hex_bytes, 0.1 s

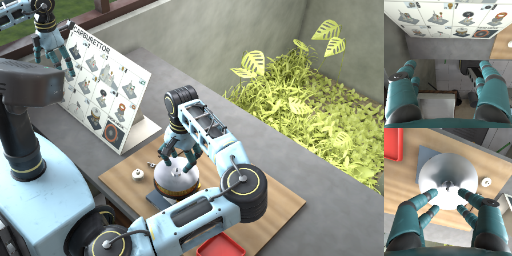R 4 886 793, 1 100 0, -90 0 43, 36, tips 19 -26 131, 19 26 131, -19 26 131, -19 -26 131. L -393 779 1077, 0 100 0, 73 0 -69, 112, tips 19 66 131, 19 -66 131, -19 -66 131, -19 66 131. Base. Camera 1054, 3 69 72, 100 -4 0

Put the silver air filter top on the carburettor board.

80180083B800800800ADA800800800800800800800800800800800800800800800800800800000800800800800800800800800800800800800800800800
